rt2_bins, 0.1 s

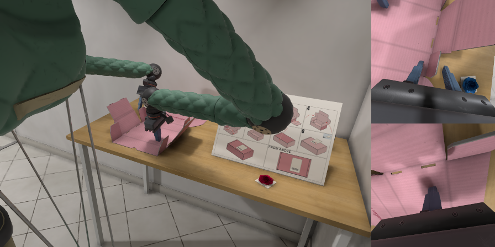R 587 -44 15, 17 0 -98, -98 -1 -17, 0. L 750 141 57, -50 -1 -87, -2 100 0, 48. Base. Camera -229 -554 562, 82 38 -44, 43 -90 3

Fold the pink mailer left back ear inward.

0 128 128 128 128 128 128 255 129 125 129 128 128 126 222 128 128 128
